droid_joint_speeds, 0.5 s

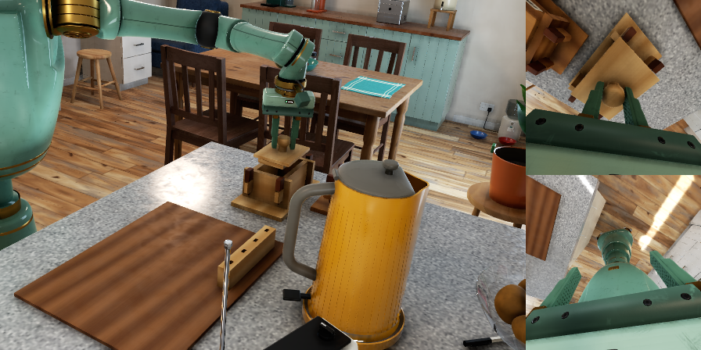R joints 136 19 -91 94 -92 124 -145, 346 -44 447, 0 0 -100, 0 -100 0, 110. L joints 117 108 -110 83 119 -113 3, 226 691 143, -3 0 -100, -18 -98 1, 31. Torso joints 425. Base. Camera 1275 375 568, -88 23 -42, 22 97 8

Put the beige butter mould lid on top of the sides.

[0.00, 0.00, 0.00, 0.00, 0.00, 0.00, 0.00, 0.00, 0.01, 0.06, -0.10, -0.02, -0.08, 0.17, -0.14, 0.81, 0.000, 0.000, 0.000, 0.000]
